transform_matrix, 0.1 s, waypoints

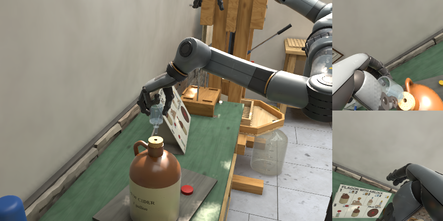R 557 33 1480, 0 0 -100, 100 0 0, 96, tips 17 -13 122, 29 106 124, 6 107 125, -18 107 121. L 455 530 1214, 0 -1 -100, -91 -42 1, 33, tips 16 -22 123, 26 -71 124, 6 -72 124, -13 -42 57. Camera -71 1270 1622, 50 -76 -41, -83 -56 3
right matrix: -0.001 1.000 -0.001 0.557 1.000 0.001 0.000 0.033 0.000 -0.001 -1.000 1.480; gripper: 0.096; thumb: 0.017 -0.013 0.122; index: 0.029 0.106 0.124; middle: 0.006 0.107 0.125; ring: -0.018 0.107 0.121
left matrix: 0.422 -0.907 -0.002 0.455 -0.907 -0.422 -0.009 0.530 0.007 0.006 -1.000 1.214; gripper: 0.033; thumb: 0.016 -0.022 0.123; index: 0.026 -0.071 0.124; middle: 0.006 -0.072 0.124; ring: -0.013 -0.042 0.057

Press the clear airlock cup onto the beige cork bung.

right matrix: -0.001 1.000 -0.001 0.557 1.000 0.001 0.000 0.032 0.000 -0.001 -1.000 1.479
left matrix: 0.423 -0.906 -0.003 0.454 -0.906 -0.423 -0.004 0.534 0.003 0.004 -1.000 1.213; gripper: 0.018; thumb: 0.021 -0.058 0.109; index: 0.024 -0.051 0.118; middle: 0.006 -0.052 0.117; ring: -0.013 -0.041 0.057
